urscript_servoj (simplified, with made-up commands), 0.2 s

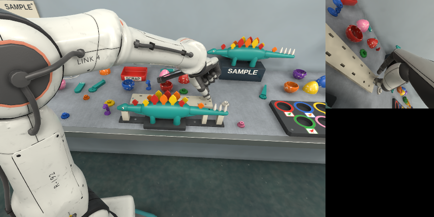R joints 45 -2 116 4 19 -53, 485 -429 43, -2 -47 -88, 97 -23 10, 5, tips 21 47 176, 22 86 178, 8 61 105, -14 57 94, -30 55 84. Torso joints 261. Base. Camera -119 -170 491, 75 -10 -65, -12 -99 1
servoj([0.7888, -0.0282, 2.0263, 0.0777, 0.3270, -0.9174])
rq_move(246)
set_thumb([0.021, 0.047, 0.176])
set_index([0.022, 0.086, 0.178])
set_middle([0.008, 0.061, 0.105])
set_ring([-0.014, 0.057, 0.094])
set_little([-0.030, 0.055, 0.084])
set_torso([0.261])
set_base([0.000, 0.000, 0.0000])

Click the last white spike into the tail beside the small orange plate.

servoj([0.7889, -0.0225, 2.0403, 0.0983, 0.3028, -0.9269])
rq_move(247)
set_index([0.022, 0.085, 0.178])
set_middle([0.009, 0.061, 0.105])
set_ring([-0.014, 0.058, 0.093])
set_base([0.000, 0.000, -0.0001])
